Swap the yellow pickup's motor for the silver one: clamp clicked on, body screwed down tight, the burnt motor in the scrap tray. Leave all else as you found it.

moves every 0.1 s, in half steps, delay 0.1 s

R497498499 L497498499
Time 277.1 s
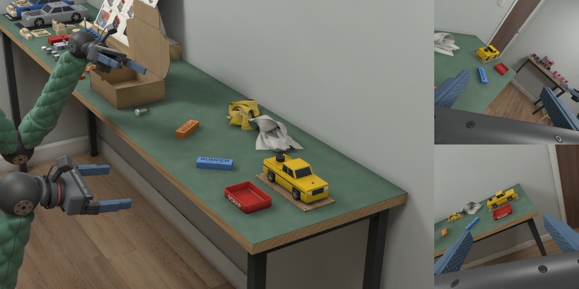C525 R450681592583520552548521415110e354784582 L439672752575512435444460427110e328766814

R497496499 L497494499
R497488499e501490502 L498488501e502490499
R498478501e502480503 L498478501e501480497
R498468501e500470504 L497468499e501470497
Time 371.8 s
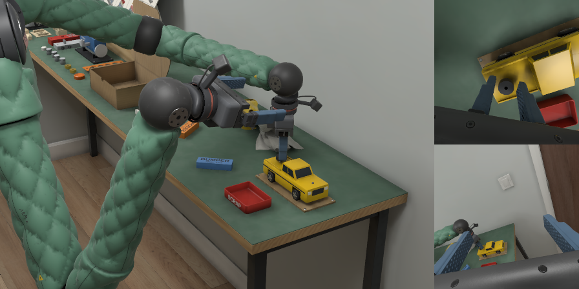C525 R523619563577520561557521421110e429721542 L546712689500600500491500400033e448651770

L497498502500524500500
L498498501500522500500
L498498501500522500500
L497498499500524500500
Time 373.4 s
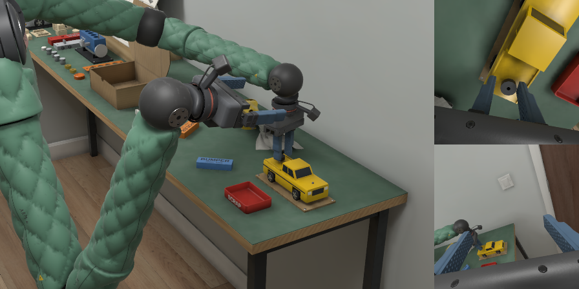C525 R523619563577520561557521421110e429721542 L545712689500600500428500431033e450645771

L497498502500524500500
L498498504500524500500
L499498503500524500500
L499498503502524499500
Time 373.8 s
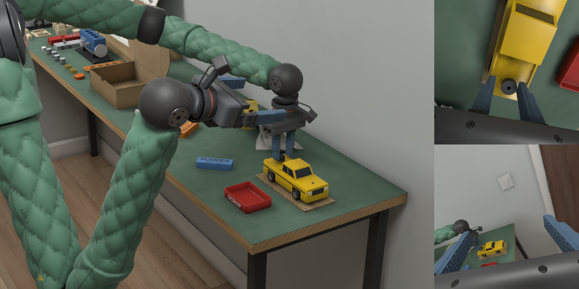C525 R523619563577520561557521421110e429721542 L545712689500600500416500445034e450644772

L499498503502522499500
L498498504500524500500
L498500504500522500500
L499498503502514499500
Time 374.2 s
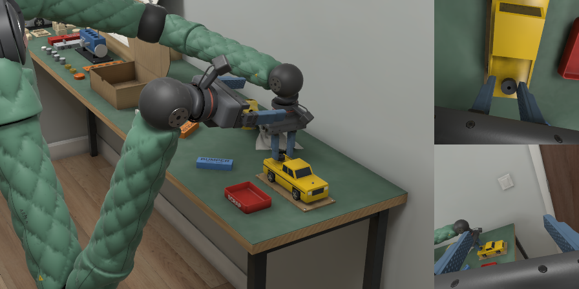C525 R523619563577520561557521421110e429721542 L545712689499600500408499461034e451643772

hold
hold
L499496503499500498478
hold
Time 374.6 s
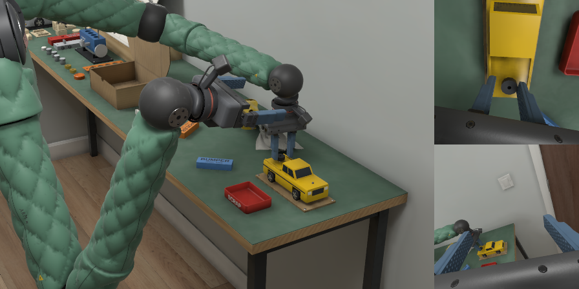C525 R523619563577520561557521421110e429721542 L545713689500600501407500465034e451642772

hold
hold
hold
hold
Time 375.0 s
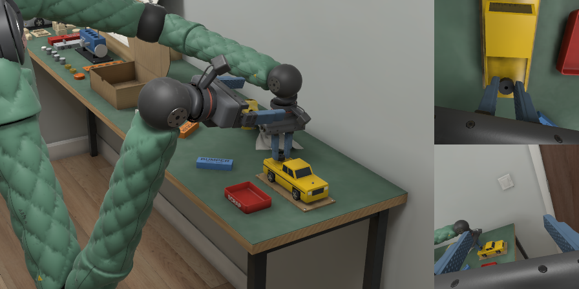C525 R522619563577520561557521421110e429721542 L544713688499600500406499465023e451642772

L507496508501496497500
L507496508501478497500
L507496508501458497500
L507496508501450497500
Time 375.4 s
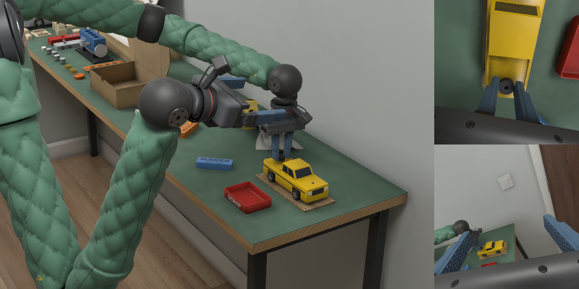C525 R523619563577520561557521421110e429721542 L544713688499600500411499455023e450643772

L506496506501450497500
L506496506501448497500
L506494506501448497500
L506494506501446497500
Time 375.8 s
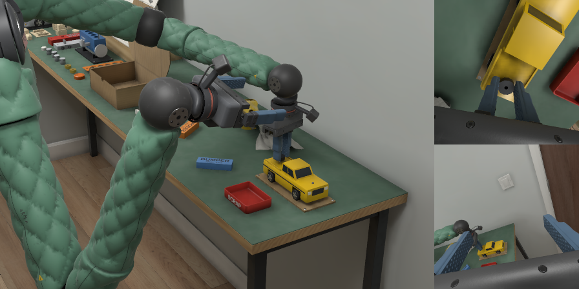C525 R523619563577520561557521421110e429721542 L545713689499600499433499426023e450646771

L506494506501448497500
L505494504501448497500
L505494504501448497500
L505494504502448499500
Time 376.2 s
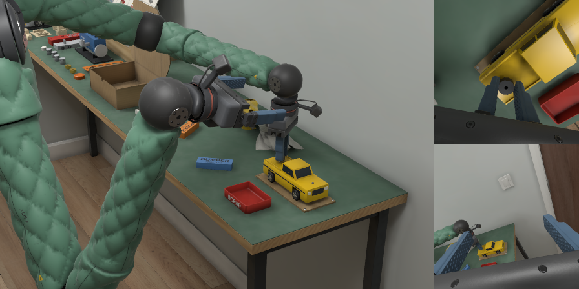C525 R523619563577520561557521421110e429721542 L545713689499600499464499407023e449649771

L505494504502448499500
L504492502502448496500
L504492502502448496500
L504492502501448497500
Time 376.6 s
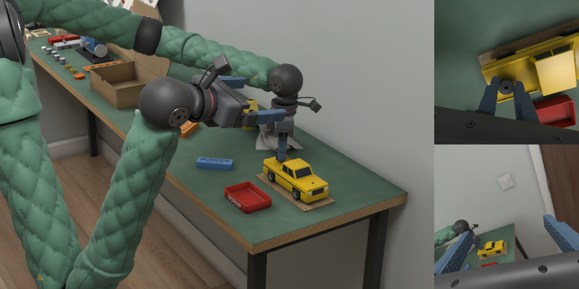C525 R523619563577520561557521421110e429721542 L545713689499600500501500400023e448652769

L504492502501452497500
L503490501501468497500
L503486501501486497500
hold
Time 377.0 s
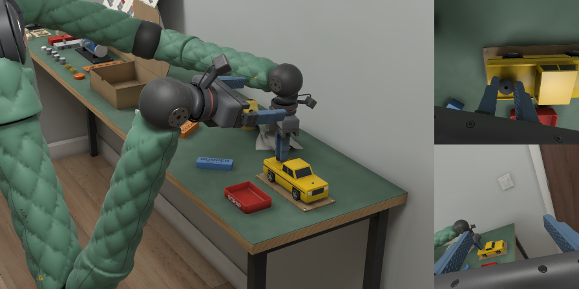C525 R523619563577520561557521421110e429721542 L545713689499600500528500404023e447654769

hold
hold
L496496500500500500500
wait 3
L497496502
hold
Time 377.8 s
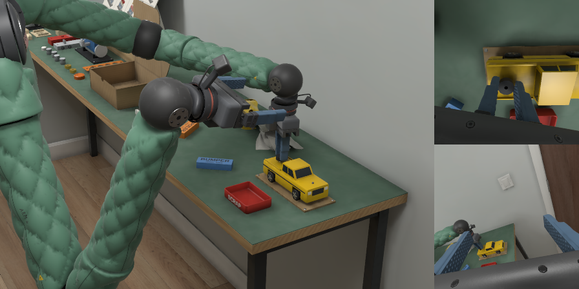C525 R523619563577520561557521421110e429721542 L545713689499600500528500404023e447654769

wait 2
L500492500499504498510
L503488501501508497500
L503486501501516497500
L500494500500522500500
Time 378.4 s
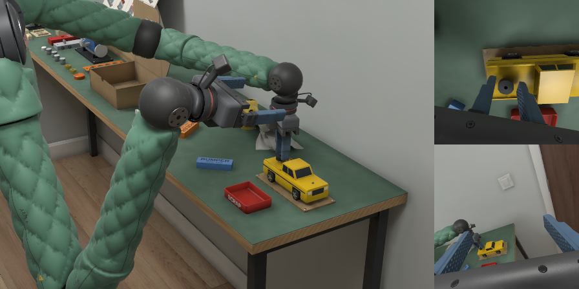C525 R523619563577520561557521421110e429721542 L545711689500600500524500403033e447654769

L498498501500522500500
L498496501500524500500
L498496501500524500500
L498498501500524500500
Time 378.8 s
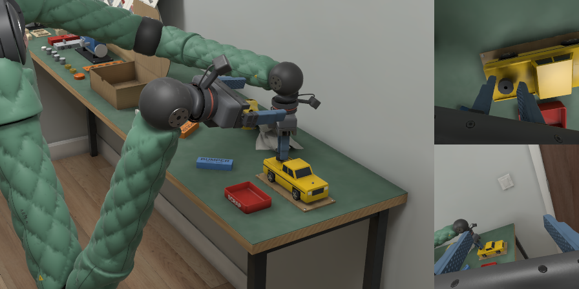C525 R523619563577520561557521421110e429721542 L546711689500600500507500400033e448652769

L496498500500524500500
L496498500500524500500
L498498501500524500500
L498498501500524500500
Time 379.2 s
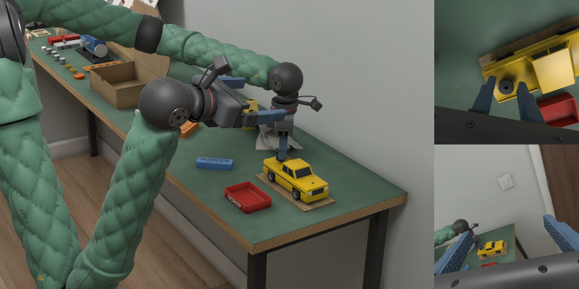C525 R523619563577520561557521421110e429721542 L545712689500600501489501401033e448650770

L498498501500524500500
L497498502499524498500
L497496502499522498500
L498496501500522500500
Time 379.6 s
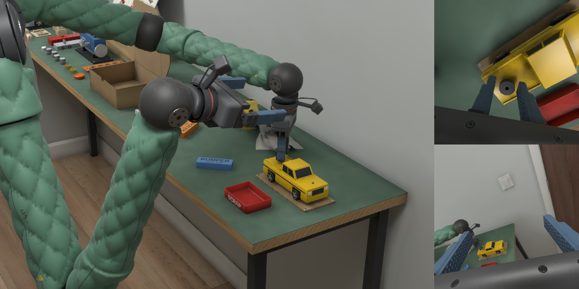C525 R523619563577520561557521421110e429721542 L545712689500600500471500404033e449649770

L497496499500524500500
L497498499500524500500
L497498502500524500500
L497498502500524500500
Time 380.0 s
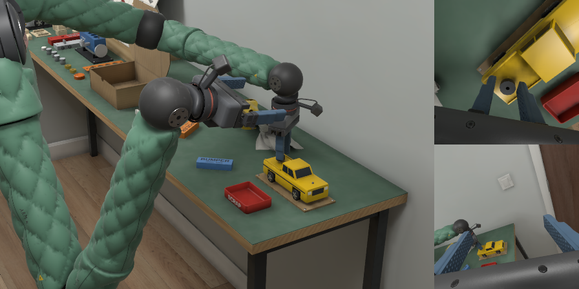C525 R523619563577520561557521421110e429721542 L546712689500600501455501411033e449647771

L498498501500524500500
L497498499500524500500
L497496499500524500500
L498496501500524500500
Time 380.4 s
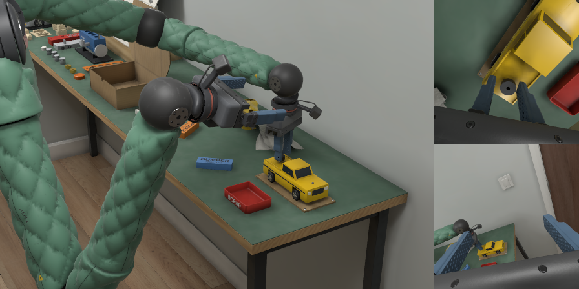C525 R523619563577520561557521421110e429721542 L545712689500600501439501421033e450646771

L498498501500524500500
L497498502500524500500
L497498502500524500500
L497498502498522501500
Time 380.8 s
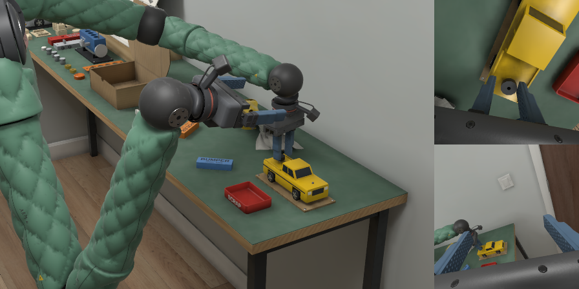C525 R523619563577520561557521421110e429721542 L545712689500600501426501433033e450644771

L498498501498522501500
L498498501500524500500
L498498501502524499500
L498498504500524500500
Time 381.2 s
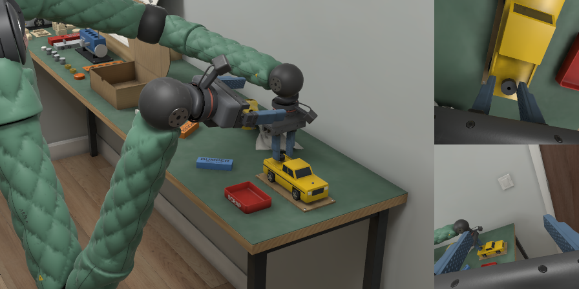C525 R523619563577520561557521421110e429721542 L545712689500600500415500447034e451643772

L498498504499524498500
L499498503499524498500
L499498503500524500500
L499498503502522499500
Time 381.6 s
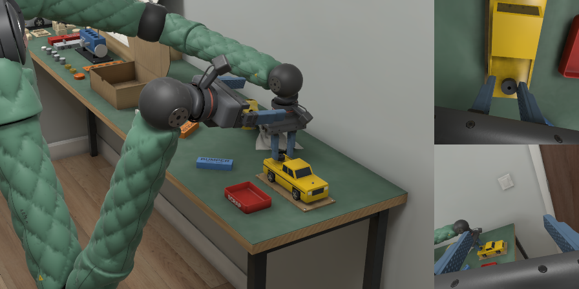C525 R523619563577520561557521421110e429721542 L545713689500600500407500463034e451642772

L499498503502514499500
hold
hold
L499498503500500500478
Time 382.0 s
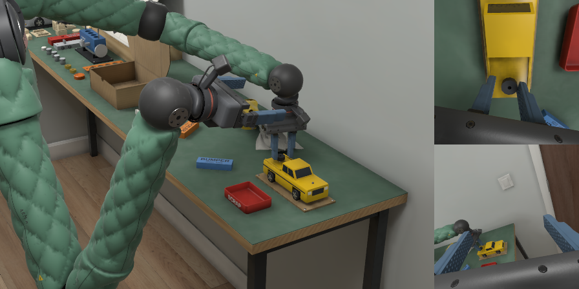C525 R523619563577520561557521421110e429721542 L545713689500600500404500471034e451641772

hold
hold
hold
L507496505500494496500
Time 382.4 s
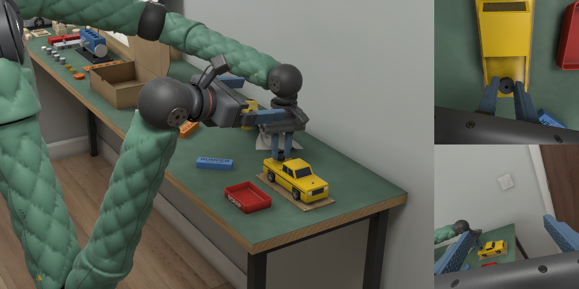C525 R522619563577520561557521421110e429721542 L544713689498600500404498472023e451641772

L507496505500478496500
L507496505501460497500
L507496505502450496500
L507496505502448496500
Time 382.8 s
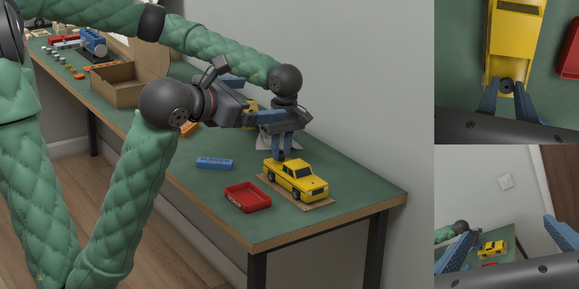C525 R523619563577520561557521421110e429721542 L544713689498600500411498454023e451642772

L507496505500448496500
L507496505500448496500
L507494505502448496500
L506494503502448496500
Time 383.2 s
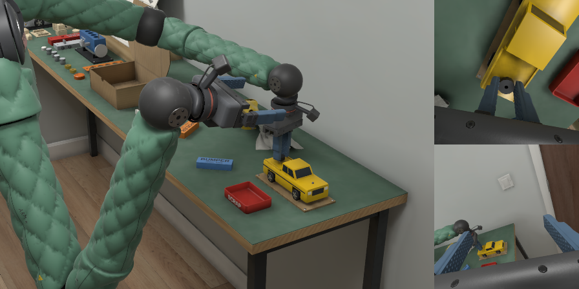C525 R523619563577520561557521421110e429721542 L544713689498600500435499424023e450645771

L506494503501448495500
L506494503500450496500
L506494503500448496500
L506494503501448495500
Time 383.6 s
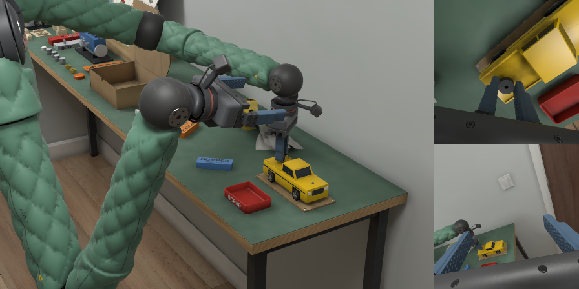C525 R523619563577520561557521421110e429721542 L544713689498600500466499406023e449648770

L506494503502448496500
L506492503501448497500
L505492501500448496500
L504492502500452496500
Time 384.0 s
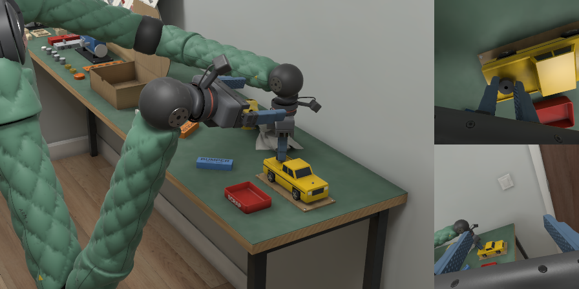C525 R523619563577520561557521421110e429721542 L545713689499600500504500400023e448651769

L501490502501470497500
L501486502501486497500
hold
hold
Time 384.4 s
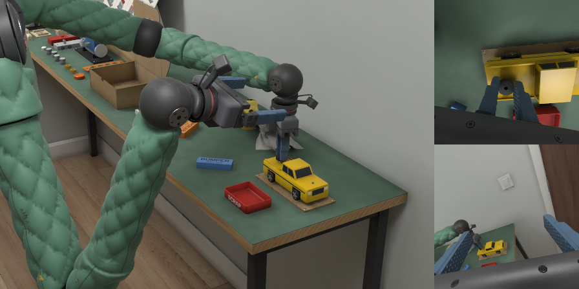C525 R523619563577520561557521421110e429721542 L545713689499600500522500402022e447653769

L496496500500500500500
hold
hold
hold
L497496502
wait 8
L498492501502504499511
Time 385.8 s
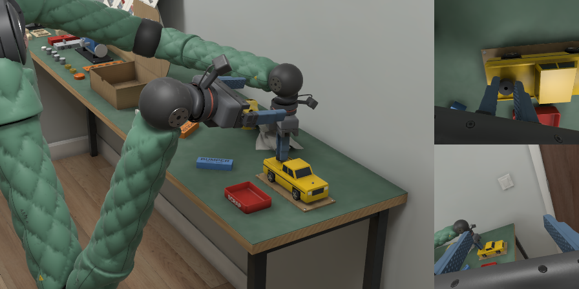C525 R523619563577520561557521421110e429721542 L545713689499600500522500402022e447653769

L500486500502510499500
L502486499501516497500
L500488500501522497500
L497498502500524500500
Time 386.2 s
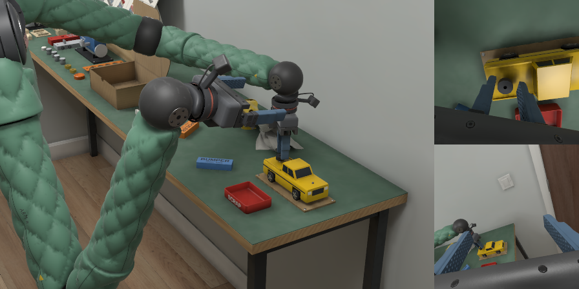C525 R523619563577520561557521421110e429721542 L546711689501600500513500401033e447652770

L497500502501524502500
L498500501500524500500
L498498501500524500500
L497496502500524500500
